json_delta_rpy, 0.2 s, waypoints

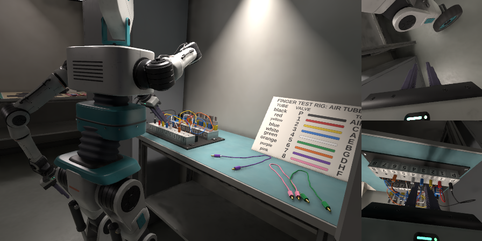R 384 -22 953, 65 -20 -73, 30 95 0, 22. L 64 372 513, 49 -19 -85, -77 36 -52, 30. Base. Camera -566 -694 1207, 84 49 -21, 52 -86 5

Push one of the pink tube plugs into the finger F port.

{"right": {"position": {"x": -13.7, "y": 3.4, "z": 80.0}, "rotation": {"roll": -0.4, "pitch": -0.1, "yaw": 0.0}}, "left": {"position": {"x": -0.8, "y": 0.5, "z": 0.0}, "rotation": {"roll": -0.2, "pitch": -0.1, "yaw": -0.1}}}
